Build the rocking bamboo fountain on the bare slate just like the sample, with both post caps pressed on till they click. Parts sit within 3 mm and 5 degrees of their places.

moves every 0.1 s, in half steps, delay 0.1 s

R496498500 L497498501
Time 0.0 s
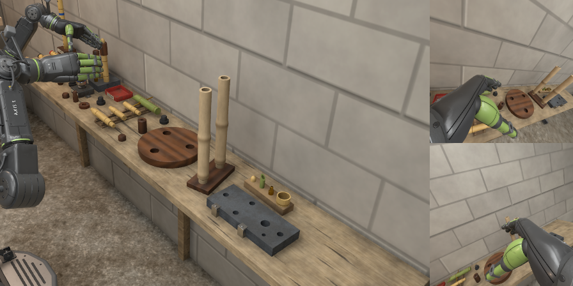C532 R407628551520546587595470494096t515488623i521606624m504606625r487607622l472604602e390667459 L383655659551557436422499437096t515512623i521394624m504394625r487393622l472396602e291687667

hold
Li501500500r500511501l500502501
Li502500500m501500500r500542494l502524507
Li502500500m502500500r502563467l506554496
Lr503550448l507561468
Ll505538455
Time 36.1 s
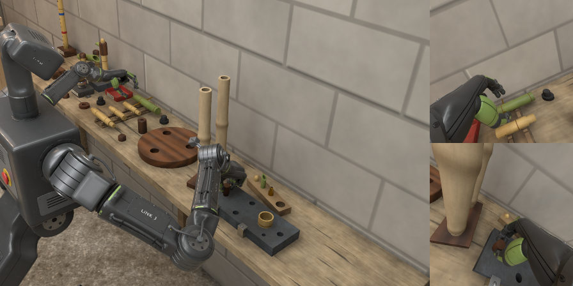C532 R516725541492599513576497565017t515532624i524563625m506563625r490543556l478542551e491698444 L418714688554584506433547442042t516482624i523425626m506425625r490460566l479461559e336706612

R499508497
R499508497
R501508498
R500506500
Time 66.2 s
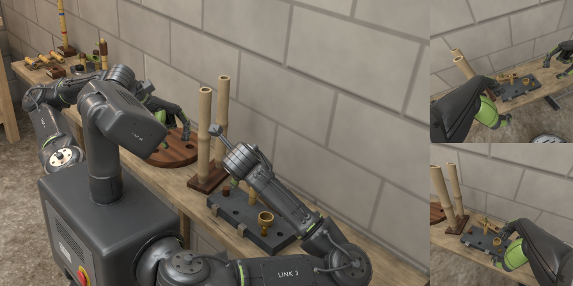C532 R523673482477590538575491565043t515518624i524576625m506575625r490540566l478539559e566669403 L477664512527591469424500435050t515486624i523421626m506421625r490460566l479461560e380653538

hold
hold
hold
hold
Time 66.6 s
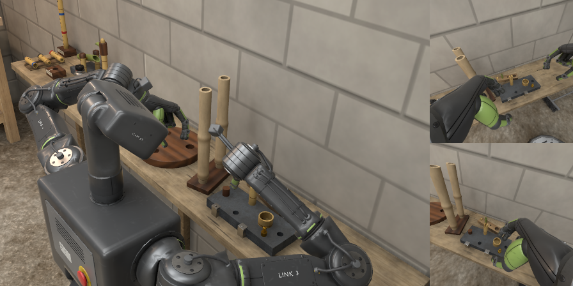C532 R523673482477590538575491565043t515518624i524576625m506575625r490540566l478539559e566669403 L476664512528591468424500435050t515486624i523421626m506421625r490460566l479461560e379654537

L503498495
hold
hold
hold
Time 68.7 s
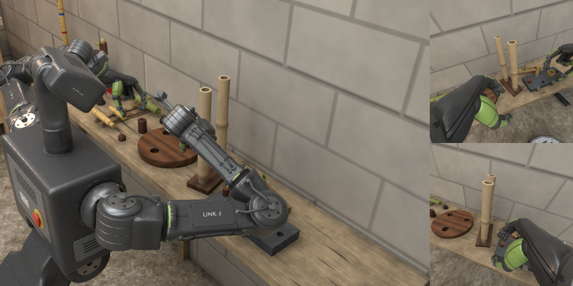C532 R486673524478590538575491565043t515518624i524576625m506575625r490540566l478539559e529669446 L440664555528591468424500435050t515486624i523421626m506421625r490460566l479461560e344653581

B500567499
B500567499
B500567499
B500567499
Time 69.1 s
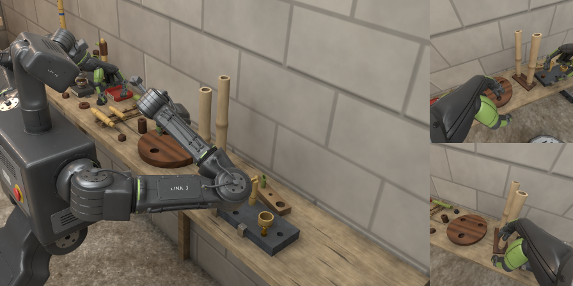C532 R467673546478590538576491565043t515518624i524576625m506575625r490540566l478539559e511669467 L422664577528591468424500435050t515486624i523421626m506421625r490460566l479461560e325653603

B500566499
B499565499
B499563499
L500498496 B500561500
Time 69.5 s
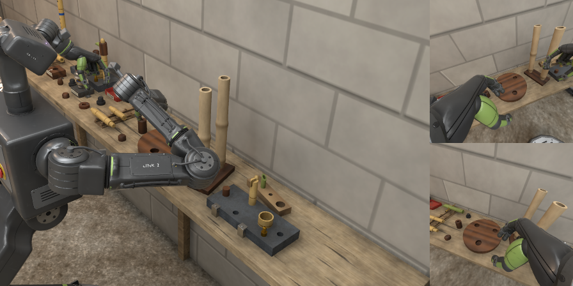C532 R449673568478590538576491565043t515518624i524576625m506575625r490540566l478539559e492669489 L404664599527591468424500436050t515486624i523421626m506421625r490460566l479461560e307653625

B500559500
B500556499
B500552499
B500549499
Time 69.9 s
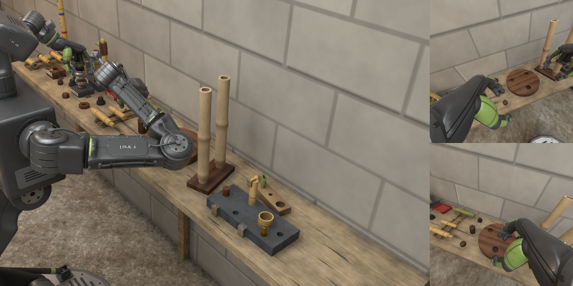C532 R433673587478590538576491565043t515518624i524576625m506575625r490540566l478539559e476669508 L387664618527591468423500436050t515486624i523421626m506421625r490460566l479461560e291653645

B500545499
B500540499
B500536500
B500531500
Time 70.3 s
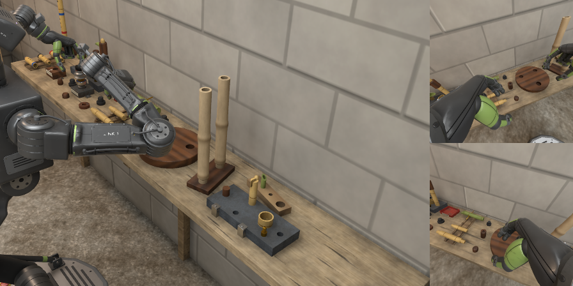C532 R420673602478590538576491564043t515518624i524576625m506575625r490540566l478539559e463669522 L375664633527591468423500436050t515486624i523421626m506421625r490460566l479461560e279653660

B500526500
B500521500
B500515500
B500509500
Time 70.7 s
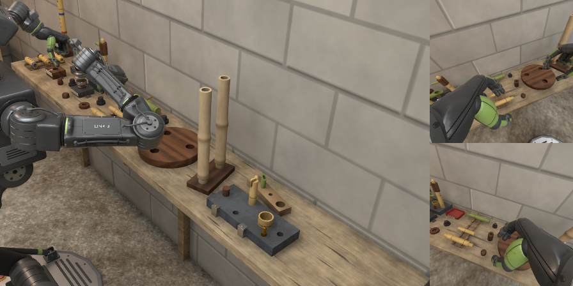C532 R412673612478590538576491564043t515518624i524576625m506575625r490540566l478539559e455669533 L367664643527591468423500436050t515486624i523421626m506421625r490460566l479461560e271653670

hold
hold
hold
hold
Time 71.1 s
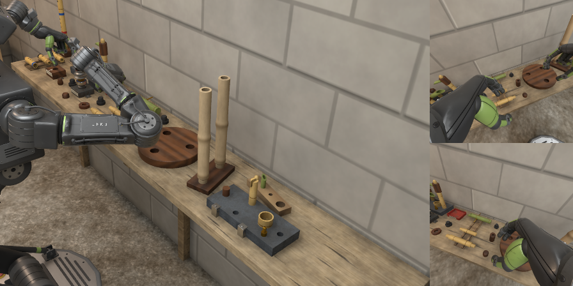C532 R412673613478590538576491564043t515518624i524576625m506575625r490540566l478539559e454669533 L366664644527591468423500436050t515486624i523421626m506421625r490460566l479461560e270653671

hold
R496510514 L498498499
R497524528503500499500
R496540546504500498500
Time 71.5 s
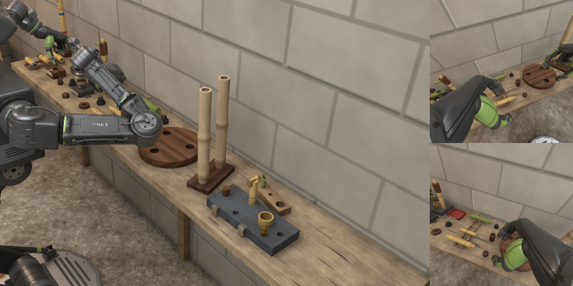C532 R411674614478590539576491564043t515518624i524576625m506575625r490540566l478539559e454670534 L366664644527591468423500436050t515486624i523421626m506421625r490460566l479461560e270653671

R496548558
R493556568504500498500
R493560575
R491562578504500498500
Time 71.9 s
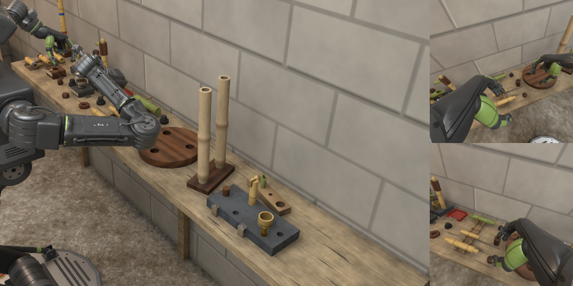C532 R410684626479589540576489564043t515518624i524576625m506575625r490540566l478539559e451676541 L366664644527591468423500436050t515486624i523421626m506421625r490460566l479461560e270653671

R492562577
R492562577504500498500e474528540
R494562578504500498500
R494562578505500499500
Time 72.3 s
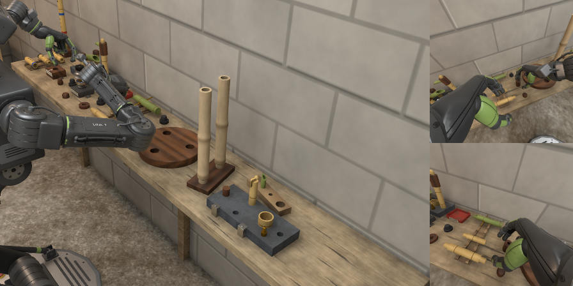C532 R409698644480589541575487564043t515518624i524576625m506575625r490540566l478539559e445683550 L366664644527591468423500436050t515486624i523421626m506421625r490460566l479461560e270653671

R492562577505500499500
R492562577504500498500
R492560572504500498500
R491560562504500498500e461522535
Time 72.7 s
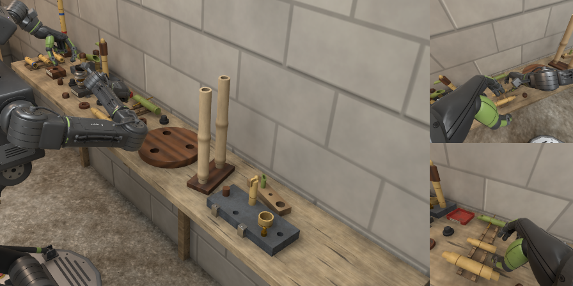C532 R407712661482588543575484564043t515518624i524576625m506575625r490540566l478539559e438690559 L366664644527591468423500436050t515486624i523421626m506421625r490460566l479461560e270653671

R492554549505500499500e467516529
R494542534
R496530519
R497514505
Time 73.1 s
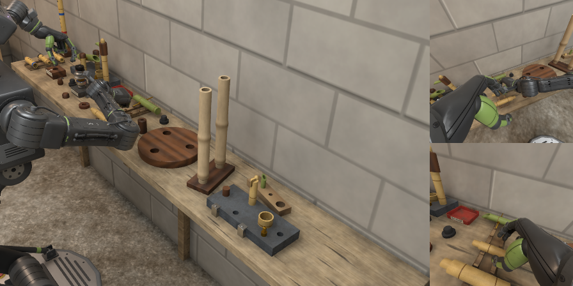C532 R406724672482588545574482564043t515518624i524576625m506575625r490540566l478539559e431694566 L366664644527591468423500436050t515486624i523421626m506421625r490460566l479461560e270653671

hold
hold
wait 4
R501496498
hold
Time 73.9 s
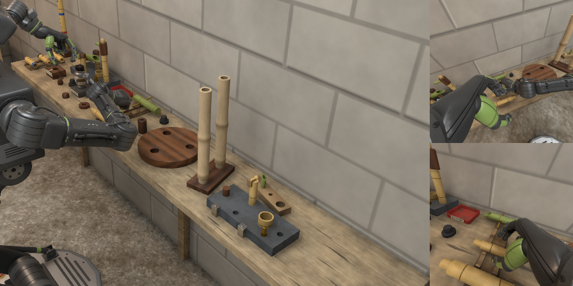C532 R405726673482587545575482564043t515518624i524576625m506575625r490540566l478539559e429695566 L366664644527591468423500436050t515486624i523421626m506421625r490460566l479461560e270653671

hold
hold
R498510503t500505500i500495500m500495500
R495522509498500499500
R493528512t500505500i500495500e489494514
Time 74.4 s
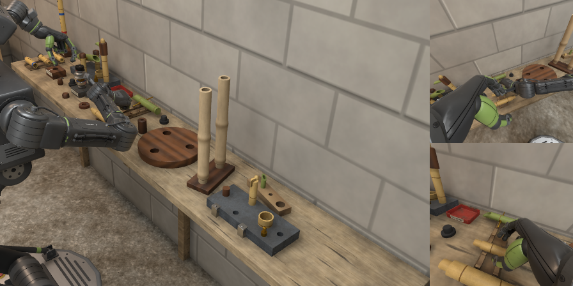C532 R405728674483588545575482564038t515520624i524573625m506573625r490540566l478539559e429695566 L366664644527591468423500436050t515486624i523421626m506421625r490460566l479461560e270653671

R493526512t500504500i500495500m501495500e493486517
R498518508t500504500i500495500e494492510
R496508502t500504500i500495500m500495500e494498506
R498502499t500505500i500495500m500495500
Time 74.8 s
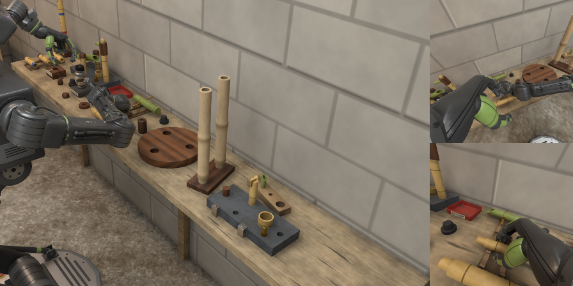C532 R404733677483588544574482564027t515525624i524567625m507567625r490540566l478539559e427694569 L366664644527591468423500436050t515486624i523421626m506421625r490460566l479461560e270653671

Rt500505500i500495500m500495500
Rt500505500i500495500m500495500
Rt500504499i500498499m500499499
Rt501511497i499495498m499496498r500500498l501500498
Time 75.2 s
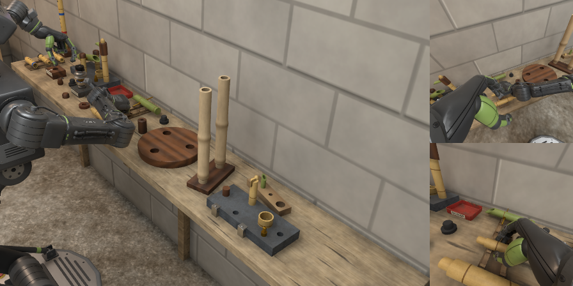C532 R404733677483588544574482564020t515528625i524563626m507563626r490540566l478539559e427694569 L366664644527591468423500436050t515486624i523421626m506421625r490460566l479461560e270653671

Rt502518494i498493497m499493496r500500497
Rt502518494i498491497m499492497l501500497
Rt502518494i499490497m500491497r500500497
Ri499490497r500500497l501500497
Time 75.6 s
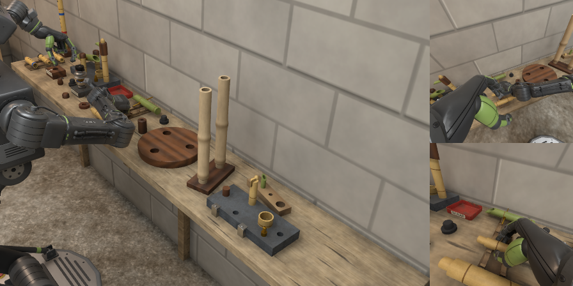C532 R404733677483588544574482564018t515530624i523563625m506563625r490540563l479539557e427694569 L366664644527591468423500436050t515486624i523421626m506421625r490460566l479461560e270653671

hold
R501494498r500500497l500500498
R499476497l500500498
R498456492498500499500r499500497e514470504
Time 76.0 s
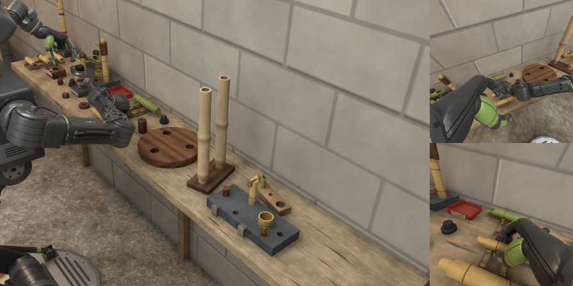C532 R404732677483588544574482564018t515530624i524563625m506563625r491540560l479539554e427694569 L366664644527591468423500436050t515486624i523421626m506421625r490460566l479461560e270653671

R497446466491500495500e526456499
R496446435483500493500r500501498l500501499e535456488
R499452411477500491500e539462477
R504464398476500490500e542456472
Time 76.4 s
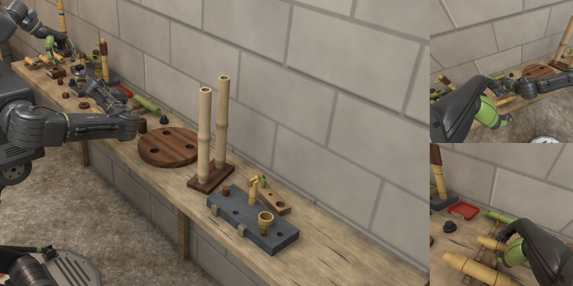C532 R404722668486592537574485565018t515530624i524563625m506563625r490540557l479540552e432686568 L366664644527591468423500436050t515486624i523421626m506421625r490460566l479461560e270653671

R509470391474500489500r499501499l500501499e543452467
R516476391477500488500e539460462
R521480389477498488500
R525482391477500488500r500502499l500501500
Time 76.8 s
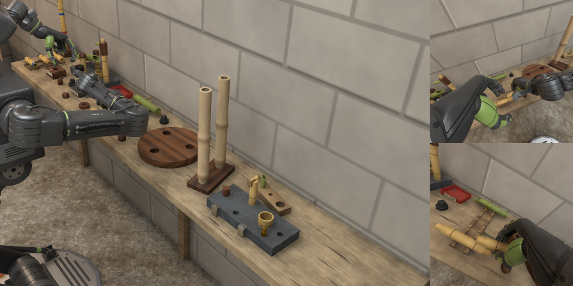C532 R406716645494597521573490567018t515530624i524563625m506563625r490541556l478541551e441678561 L366664644527591468423500436050t515486624i523421626m506421625r490460566l479461560e270653671

R528484393477500488500
R533484394478500487500e532470449
R537486394478500487500e529468447
R540488396478500487500e527472442
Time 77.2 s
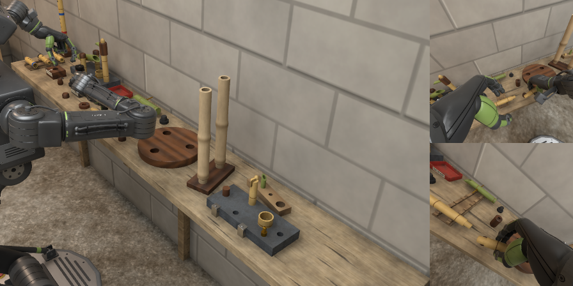C532 R413713622503600506572494569018t515530624i524563625m506563625r490543556l478542551e448672550 L366664644527591468423500436050t515486624i523421626m506421625r490460566l479461560e270653671

R544490398476500486500
R548490398476500486500e523462434
R552490401479500485500e522448427
R554492402479500485500e518460422
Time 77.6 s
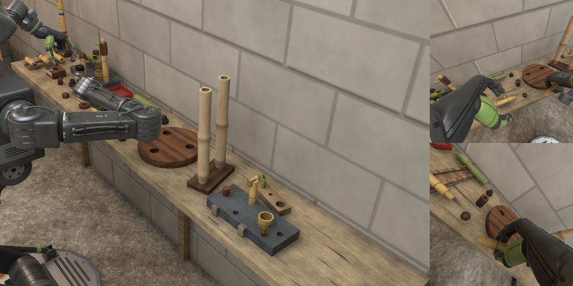C532 R423711600513599490572498569018t515530624i524563625m506563625r490543556l478542551e454666536 L366664644527591468423500436050t515486624i523421626m506421625r490460566l479461560e270653671

R555494403479500485500e512476417
R559492407479500485500e507480414
R563494409479502485500e501486412
R565496410480502483500e496490409
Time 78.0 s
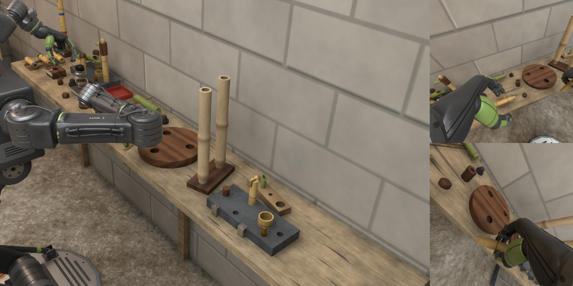C532 R437710577525593473572500569018t515530624i524563625m506563625r490543556l478542551e456659513 L366664644527591468423500436050t515486624i523421626m506421625r490460566l479461560e270653671

R567496414480502483500e490494406
R572494417480502483500e483492411
R574498418480502483500
R575498421481500482500
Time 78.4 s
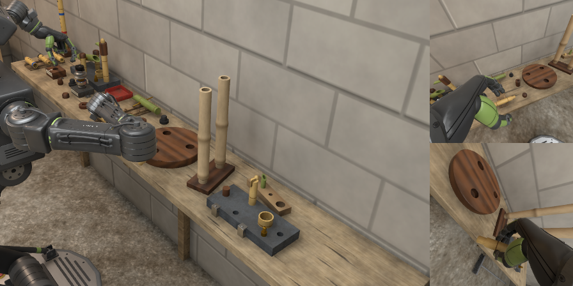C532 R451709561534586461573502568018t515530624i524563625m506563625r490543556l478542551e454658498 L366663643527591468423500436050t515486624i523421626m506421625r490460566l479461560e270653671

R578502423478502482500
R580498427481502482500
R585500432481502482500
R585502434481502482500
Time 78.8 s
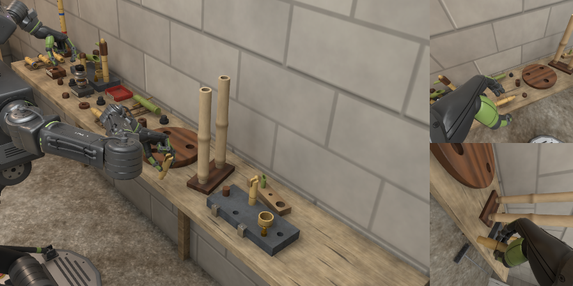C532 R471709542545572447575502567018t515530624i524563625m506563625r490543556l478542551e446660477 L366664643527591468423500436050t515486624i523421626m506421625r490460566l479461560e270653671

R589502439481502482500
R592502443482502480500
R595504449482502480500
R597504453482502483500
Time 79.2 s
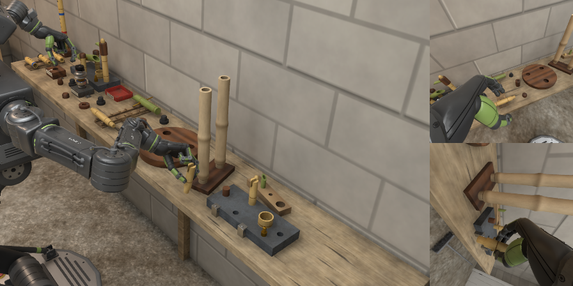C532 R488709530552559438576502565018t515530624i524563625m506563625r490543556l478542551e442661471 L366664643527591468423500436050t515486624i523421626m506421625r490460566l479461560e270653671

R601506460486502485500
R602508465488502486500
R596510475t501518495m499490496
R587512486
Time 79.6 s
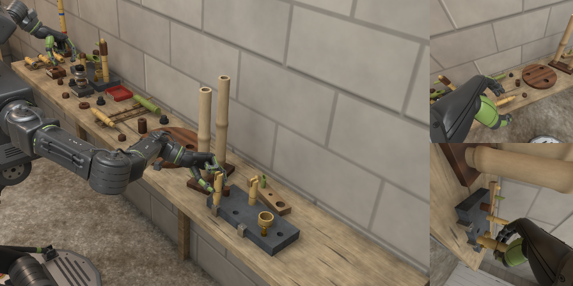C532 R510711521556546431578501563018t515530624i524563625m506563625r490543556l478542551e441662470 L366664643527591468423500436050t515486624i523421626m506421625r490460566l479461560e270653671

R563514495501500498500
R537516501
R516510505
hold
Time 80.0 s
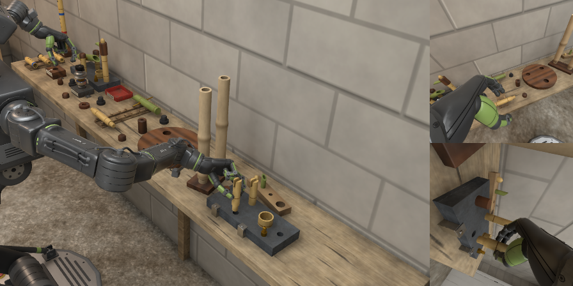C532 R522714519556545430578501563018t515529624i524562625m506563625r490543556l478542551e443663474 L367664643527591468423500436050t515486624i523421626m506421625r490460566l479461560e270653671

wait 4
R500498500
hold
hold
hold
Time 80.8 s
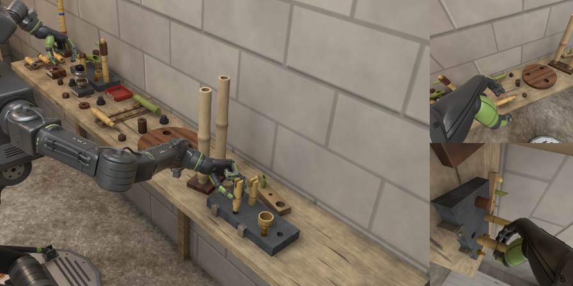C532 R522714519556546431578500563018t515529624i524562625m506563625r490543556l478542551e444664474 L366664643527591468423500436050t515486624i523421626m506421625r490460566l479461560e270653671

hold
hold
R496498502e503494502
Re504492505
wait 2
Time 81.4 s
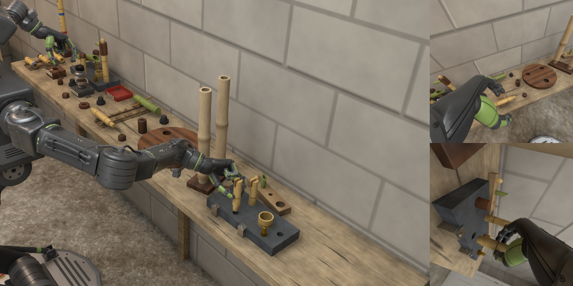C532 R522714520556545431578500563018t515529624i524562625m506563625r490543556l478542551e444663474 L366664643527591468423500436050t515486624i523421626m506421625r490460566l479461560e270653671

hold
R499500502
R498502503
R500506504
R501506503501502498500
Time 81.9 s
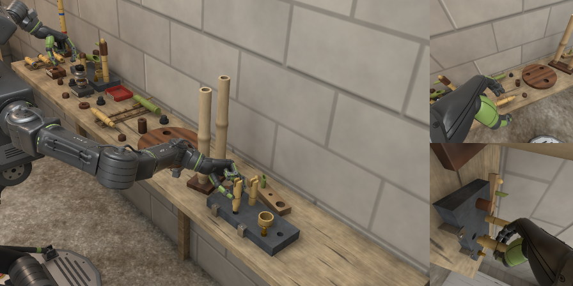C532 R522715520556546431578500563018t515529624i524562625m506563625r490543556l478542551e444663475 L366664643527591468423500436050t515486624i523421626m506421625r490460566l479461560e270653671

R501506503
R498506503
R498508503
R499508502
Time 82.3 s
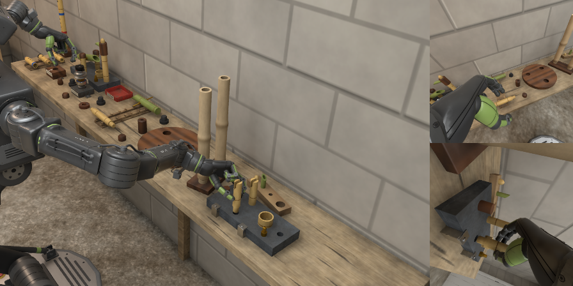C532 R522717521556546431578499562018t515529624i524562625m506563625r490543556l478542551e445663476 L366664643527591468423500436050t515486624i523421626m506421625r490460566l479461560e270653671

R500508500
R498508499
R498508499
R498508499
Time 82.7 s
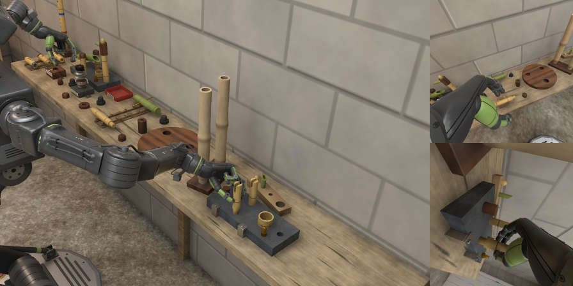C532 R522719521556545431578499563018t515529624i524562625m506563625r490543556l478542551e446664477 L366664643527591468423500436050t515486624i523421626m506421625r490460566l479461560e270653671

R497508501
R497508501
R500508500
R500508500
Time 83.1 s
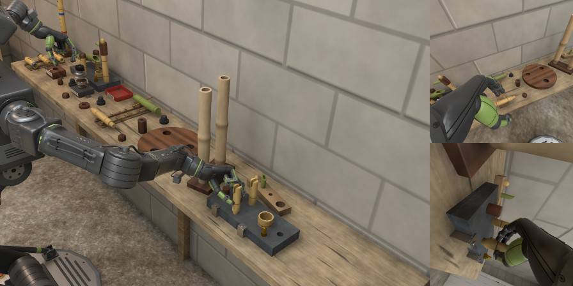C532 R522721521556546431578499562018t515529624i524562625m506563625r490543556l478542551e446664478 L366664643527591468423500436050t515486624i523421626m506421625r490460566l479461560e270653671

R497508501
R497508501
R500506500
R500502500
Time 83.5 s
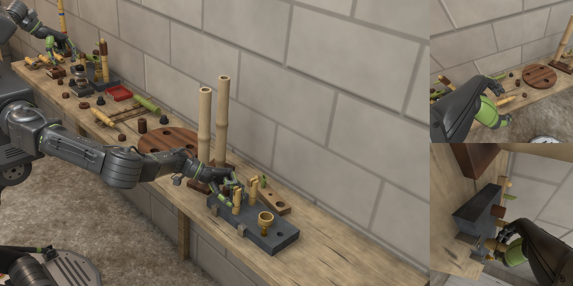C532 R523724521556545431578499562018t514529624i524562625m506563625r490543556l478542551e446665478 L366664643527591468423500436050t515486624i523421626m506421625r490460566l479461560e270653671

hold
hold
Rt501510497i499496499m500495498 L512510512
R498498499t501500500i500499500m500499500 L525522524502500501500
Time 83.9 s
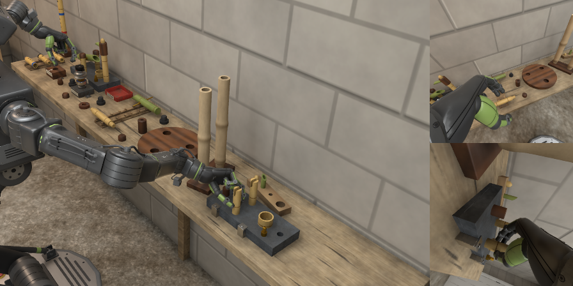C532 R523724521556545431578499563018t514529624i524562625m506563625r490543556l478542551e446665479 L367664643527591468423500436050t515486624i523421626m506421625r490460566l479461560e270653671

R498496499t500498500i500502500m500502500 L541536536
R500492500t500496500i500504500m500504500 L554544546502500501500
R500478500t500491500i500511500m500511500r500499502l500499501 L561550554503498502500
R499460502t500486500i500516500m500515500r500497503l500500503 L563554558503498502500
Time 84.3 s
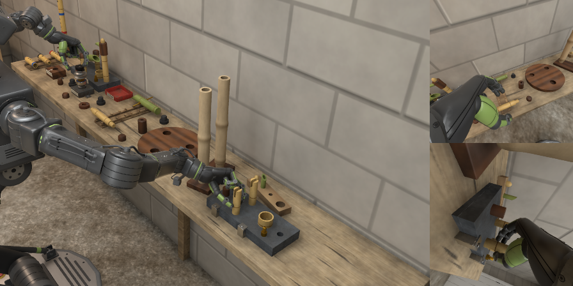C532 R523723521556546431578500563025t514526625i524565625m506566625r490543556l478542551e446665478 L377672652526591469423500436050t515486624i523421626m506421625r490460566l479461560e275654673

R497444501t501490500i500512500r500498506l500499504 L565554559
R496434500r500499504 L564554561502500501500
R489422498505502503500l501498505 L564554561e547506514
R481408500511504504500r500500502l501498503 L567554560504498500500e555506514
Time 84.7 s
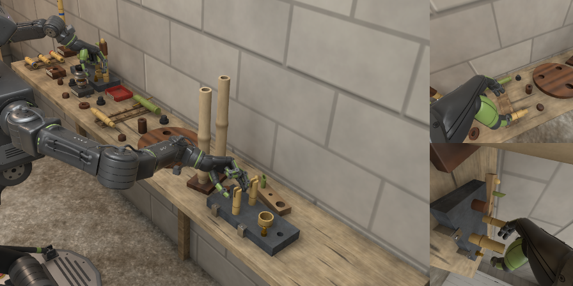C532 R522711521556546431578499563050t515514625i524579625m506579625r490541561l478541555e445663475 L391684665524592470423499436050t515486624i523421626m506421625r490460566l479461560e285657677

R466398503518504508500r500500502l501499503 L567552560
R450400505522506513500r500500502 L565552559503498499500
R437404509527506514500r500500502 L566552562502498501500
R428412516529508515500r500500502l500500501 L566554562
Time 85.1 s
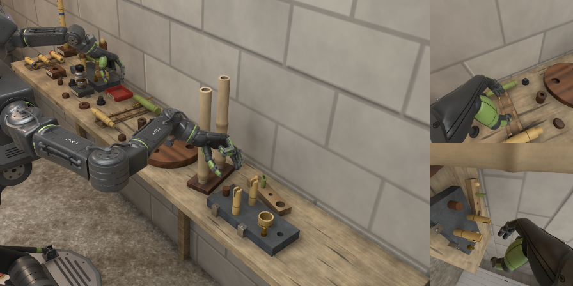C532 R514691522550560437580496559051t515514625i524579625m506580625r490540564l479539559e440659469 L406696678524593471424499435050t515486624i523421626m506421625r490460566l479461560e297660680

R421420520529508515500r500500502 L567554560504498500500
R416426525529508517500 L567554560
R413434530531510518500 L566556558e573520494
R411442536532510517500 L563558554502498501500
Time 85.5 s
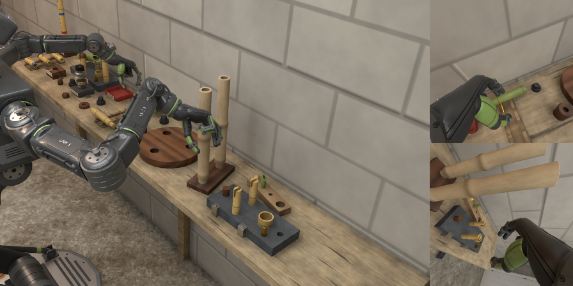C532 R497675527539577450584493554051t515514625i524579625m506580625r490540566l479539560e438657466 L420708690523593473424499435050t515486624i523421626m506421625r490460566l479461560e312665680

R411450540532510517500e508472514 L554558541503498502500
R411456545533508519500 L545556526
R412462550533510519500 L526546511
R414468551534510518500 L513532498
